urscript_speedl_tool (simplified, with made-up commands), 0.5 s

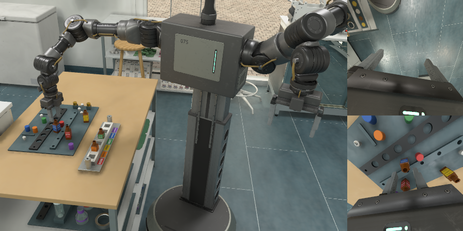R -563 888 1389, 1 100 0, 39 0 92, 41. L 368 508 790, 0 100 0, 89 0 -46, 110. Base. Camera 990, 2 52 85, 100 -4 0

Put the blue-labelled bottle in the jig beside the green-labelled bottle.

right: speedl(in_tool([0.003, 0.001, 0.002, 0.01, 0.00, 0.01]), a=5)
right: rq_move(160)
left: speedl(in_tool([0.000, 0.000, 0.000, 0.00, 0.00, 0.00]), a=5)
left: rq_move(0)
set_base([0.000, 0.000, 0.000])
